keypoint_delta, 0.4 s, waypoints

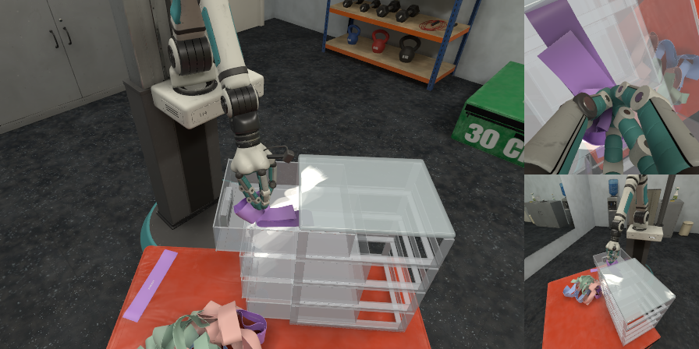R -4 627 626, 18 91 -36, -98 12 -18, 2, tips 0 -8 149, 10 -5 147, 4 6 150, -4 11 149, -11 -6 146. Camera 1464, 0 65 76, 100 0 0

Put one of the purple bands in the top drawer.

R500500500564492512438508488t500457499i541488500m523531499r472535499l462490501
